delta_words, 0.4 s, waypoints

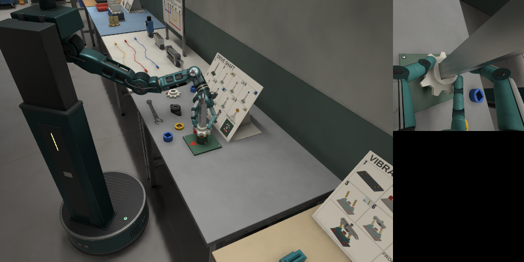R 11 731 988, -24 58 -78, -97 -16 18, 45, tips 0 -53 152, 24 14 153, -10 6 154. Base. Camera 839, 1 62 79, 100 -1 0

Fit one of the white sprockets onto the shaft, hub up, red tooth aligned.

R left 2 down 7 tipaway 0 close 15t500508499i500500500m506496497 B500500500
